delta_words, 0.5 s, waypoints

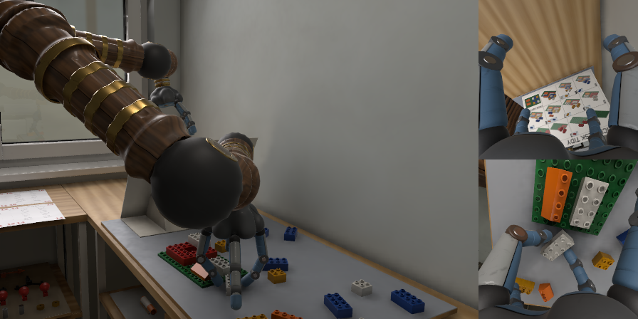R -6 435 947, 0 100 0, 100 0 6, 39, tips 0 -29 179, 145 0 158, 0 29 178, -146 0 157. L -251 216 1735, 20 97 -14, 59 0 81, 195, tips 0 110 179, 110 0 179, 0 -110 179, -110 0 179. Base. Camera 469, 0 18 98, 100 -2 0

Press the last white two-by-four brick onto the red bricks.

R up 12 tipaway 0 close 25t500507500i499500500m500493500r500500500 L right 0 B500500500
